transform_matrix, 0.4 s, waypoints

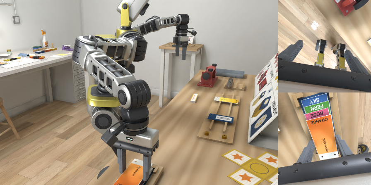R -25 -716 42, 0 0 -100, -83 56 0, 55. L 375 150 167, 0 0 -100, 0 -100 0, 110. Base. Camera -98 -1232 435, 15 93 -33, 99 -16 1
right matrix: -0.562 -0.827 0.000 -0.025 -0.827 0.562 0.002 -0.716 -0.001 0.001 -1.000 0.042; gripper: 0.055
left matrix: 1.000 0.001 0.000 0.375 0.001 -1.000 0.000 0.150 0.000 0.000 -1.000 0.167; gripper: 0.110
base: 0.000 0.000 0.000

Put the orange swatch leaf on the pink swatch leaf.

right matrix: -0.564 -0.826 0.001 -0.025 -0.826 0.564 0.002 -0.715 -0.003 0.000 -1.000 0.035; gripper: 0.049
